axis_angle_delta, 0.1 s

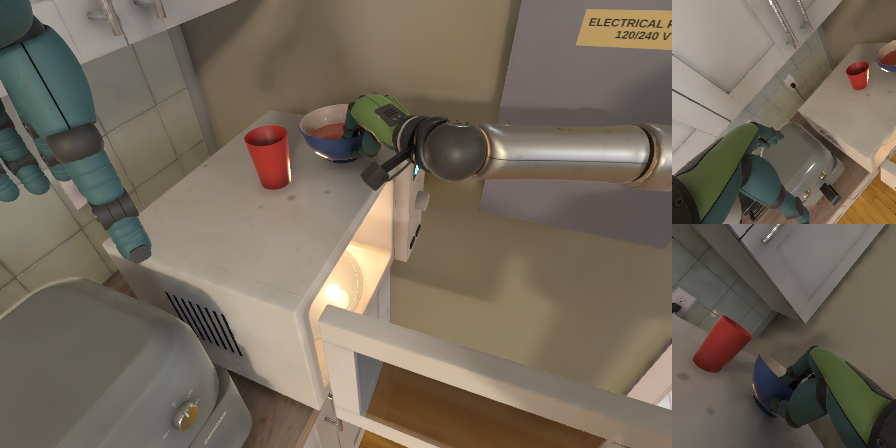R 740 184 301, 69 10 -72, 71 14 69, 4, tips 16 27 125, 22 47 125, 5 45 121, -13 47 122, -27 51 110. L 433 493 502, 0 0 -100, -91 -42 0, 96, tips 15 12 123, 21 -106 124, 4 -106 125, -13 -107 122, -28 -104 102. Camera 200 422 630, 71 -26 -65, -41 -91 -8

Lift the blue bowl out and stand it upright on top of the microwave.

right position: -0.1 0.1 -0.3; rotation: -0.10 -0.99 0.05 0.7; gripper: 0.0; thumb: -0.1 3.6 -1.4; index: -0.3 -1.7 -0.9; middle: 0.0 0.0 0.0; ring: 0.0 0.0 0.0; little: 0.0 -0.3 -0.1
left position: 0.0 0.0 0.0
